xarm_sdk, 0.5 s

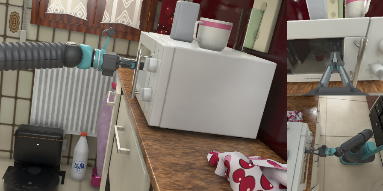R 666 260 997, 100 0 0, 0 -100 0, 0. Camera 487 -786 1165, 18 95 -24, 97 -14 18
arm.set_servo_cartesian([665.8, 260.2, 997.5, 153.3, -89.9, 26.7])
arm.set_gripper_position(0)

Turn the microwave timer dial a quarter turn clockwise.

arm.set_servo_cartesian([612.7, 252.1, 993.1, 88.8, -84.1, 91.5])
arm.set_gripper_position(357)
